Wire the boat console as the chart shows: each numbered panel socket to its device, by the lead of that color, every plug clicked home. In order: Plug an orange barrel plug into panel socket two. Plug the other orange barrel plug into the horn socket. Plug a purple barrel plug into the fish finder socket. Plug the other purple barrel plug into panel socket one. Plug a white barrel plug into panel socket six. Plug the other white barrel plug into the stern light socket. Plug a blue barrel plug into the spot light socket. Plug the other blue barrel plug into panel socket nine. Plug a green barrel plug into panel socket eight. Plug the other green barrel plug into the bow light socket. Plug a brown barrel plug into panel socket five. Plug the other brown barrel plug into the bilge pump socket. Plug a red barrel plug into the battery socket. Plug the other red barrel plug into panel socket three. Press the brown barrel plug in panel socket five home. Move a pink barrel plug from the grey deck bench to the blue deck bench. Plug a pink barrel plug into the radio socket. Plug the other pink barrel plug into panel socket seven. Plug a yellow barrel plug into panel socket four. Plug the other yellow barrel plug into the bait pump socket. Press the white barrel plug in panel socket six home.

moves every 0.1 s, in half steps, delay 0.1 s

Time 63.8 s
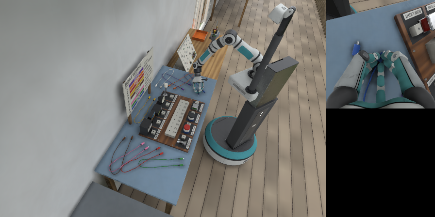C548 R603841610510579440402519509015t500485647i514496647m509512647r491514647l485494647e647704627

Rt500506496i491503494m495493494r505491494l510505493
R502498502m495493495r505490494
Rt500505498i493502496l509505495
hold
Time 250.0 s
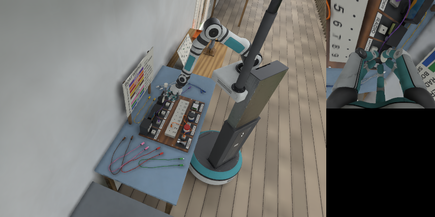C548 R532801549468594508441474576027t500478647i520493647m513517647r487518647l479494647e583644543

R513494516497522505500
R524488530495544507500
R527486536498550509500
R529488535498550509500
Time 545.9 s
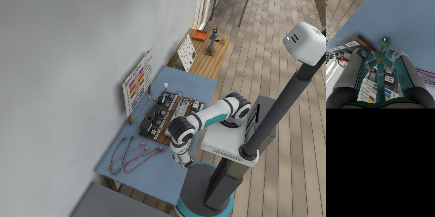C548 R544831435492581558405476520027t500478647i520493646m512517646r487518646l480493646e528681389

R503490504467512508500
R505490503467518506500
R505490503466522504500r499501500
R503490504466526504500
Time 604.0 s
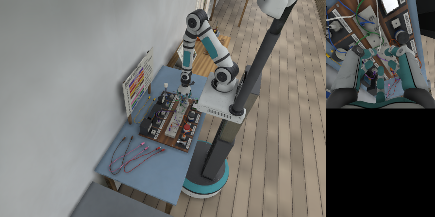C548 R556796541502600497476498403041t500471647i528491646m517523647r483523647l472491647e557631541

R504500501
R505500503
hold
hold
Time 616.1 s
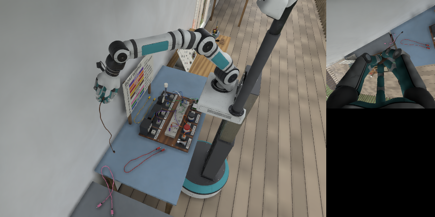C548 R437671419461591484590534472012t500491646i520492647m509513646r490515646l486495646e554625474

hold
hold
Rt499512493i476513484r508478486l519507488
Rt499512493
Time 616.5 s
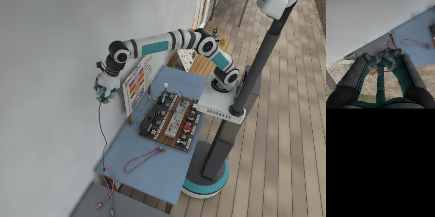C548 R437671419461591484590534472012t500491646i520492647m509513646r490515646l486495646e554625474

Rt499512493
Rt499512493
Rt499512492
Rt499512492
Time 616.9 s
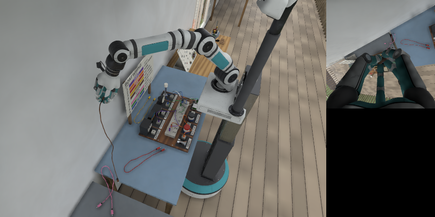C548 R437671419461591484590534472012t500491646i520492647m509513645r489514646l486494647e554625474

Rt499512493
Rt499512493
Rt499512493m500483492
Rt499512493
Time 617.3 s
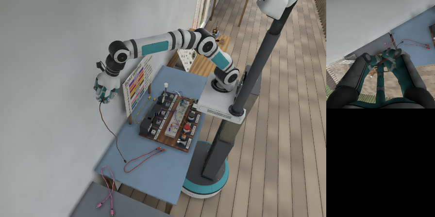C548 R437671419461591484590534472012t500491646i520492647m509513645r489514646l486494647e554625474

Rt499512493
Rt499512493
Rt499512492
Rt499512492
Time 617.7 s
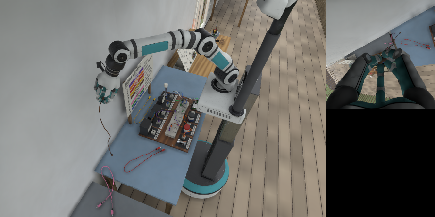C548 R437671419461591484590534472012t500491646i520492647m509513645r489514646l486494647e554625474

Rt499512492
Rt499512493r509479486
Rt498512493
Rt498512493
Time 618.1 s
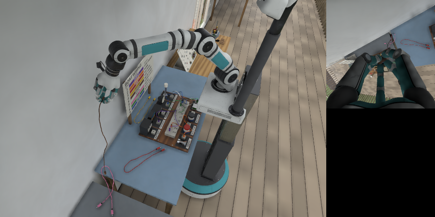C548 R437671419461591484590534472012t500491645i520492647m509513645r489514646l486494647e554625474

Rt498512493
Rt498512492i476513483
Rt498512492
Rt498512493
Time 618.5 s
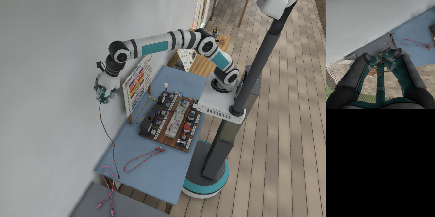C548 R437671419461591484590534472012t500491645i520492647m509513645r489514646l486494647e554625474

Rt498512493
Rt498512493
Rt498512493
Rt498512493
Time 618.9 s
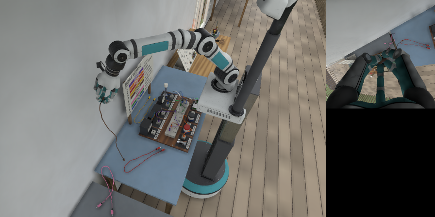C548 R437671419461591484590534472012t500491645i520492647m509513645r489514646l486494647e554625474

Rt498512492
Rt498512492
Rt498512492
Rt498512493i475512483
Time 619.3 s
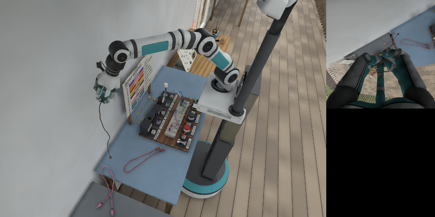C548 R437671419461591484590534472012t500491645i520492647m509513645r489514646l486494647e554625474

Rt498512493r510479485
Rt498512493
Rt498512493
Rt498512493r509479486
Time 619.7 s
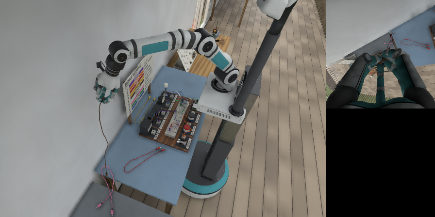C548 R437671419461591484590534472012t500491645i519491647m509513645r490514646l486494647e554625474

Rt498512493i475513483
Rt498512492
Rt498512492
Rt498512493
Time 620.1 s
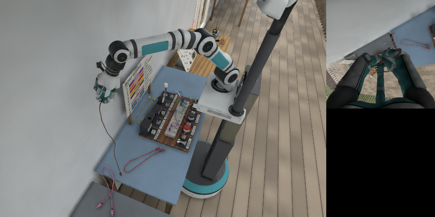C548 R437671419461591484590534472012t500491646i519491647m509513645r489514646l486494647e554625474

Rt498512493
Rt498512493
Rt498512492
Rt498512492
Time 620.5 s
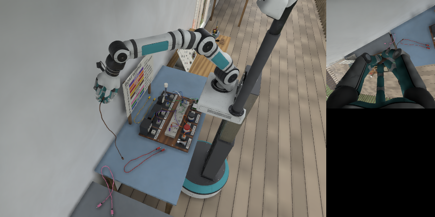C548 R437671419461591484590534472012t500491645i519491647m509513645r489514646l486494647e554625474

Rt498512492i475513482l520507487
Rt498512493
Rt498512493
Rt498512493
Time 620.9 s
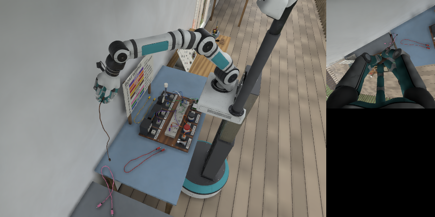C548 R437671419461591484590534472012t500491645i519491647m509513645r489514646l486494647e554625474

Rt498512493
Rt498512493
Rt498512493r510479486
Rt498512493
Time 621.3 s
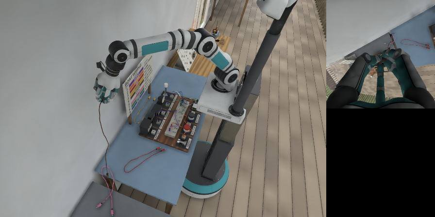C548 R437671419461591484590534472012t500491645i519491647m509513645r489514646l486494647e554625474

Rt498512492
Rt498512492
Rt498512493
Rt498512493
